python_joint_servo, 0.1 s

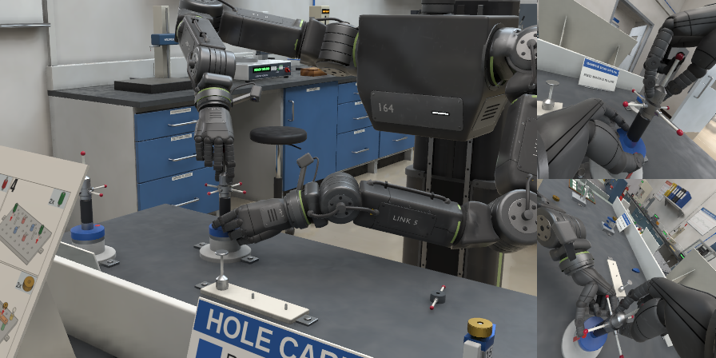R joints 113 55 -122 115 87 -37 16, 502 -160 140, 1 0 -100, 71 70 1, 0, tips 5 31 104, 22 48 106, 5 38 58, -9 34 52, -18 34 47. L joints 30 11 -52 93 39 -32 65, 497 -154 60, -12 -91 -41, -99 14 -2, 23, tips 13 -14 105, 13 -64 105, 5 -37 62, -8 -34 56, -18 -33 50. Torso joints 692. Base. Camera 1348 604 416, -76 -60 -24, -62 78 1
right.servo_j([1.981, 0.968, -2.134, 2.000, 1.516, -0.640, 0.278])
right.gripper.move(0.000)
right.move_thumb(0.005, 0.031, 0.104)
right.move_index(0.022, 0.048, 0.106)
right.move_middle(0.005, 0.038, 0.058)
right.move_ring(-0.009, 0.034, 0.052)
right.move_little(-0.018, 0.034, 0.047)
left.servo_j([0.521, 0.191, -0.900, 1.627, 0.686, -0.555, 1.130])
left.gripper.move(0.023)
left.move_thumb(0.013, -0.014, 0.105)
left.move_index(0.013, -0.064, 0.105)
left.move_middle(0.005, -0.037, 0.062)
left.move_ring(-0.008, -0.034, 0.056)
left.move_little(-0.018, -0.033, 0.050)
torso.move(0.692)
base.move(0.000, 0.000, 0.000)

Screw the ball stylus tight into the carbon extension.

right.servo_j([1.979, 0.967, -2.133, 1.994, 1.524, -0.641, 0.270])
right.move_thumb(0.014, 0.038, 0.102)
right.move_index(0.018, 0.037, 0.101)
right.move_little(-0.018, 0.034, 0.046)
left.servo_j([0.524, 0.185, -0.905, 1.603, 0.689, -0.567, 1.132])
left.gripper.move(0.029)
left.move_thumb(0.012, -0.014, 0.104)
left.move_index(0.005, -0.074, 0.104)
left.move_middle(0.005, -0.037, 0.063)
left.move_ring(-0.008, -0.033, 0.056)
torso.move(0.691)
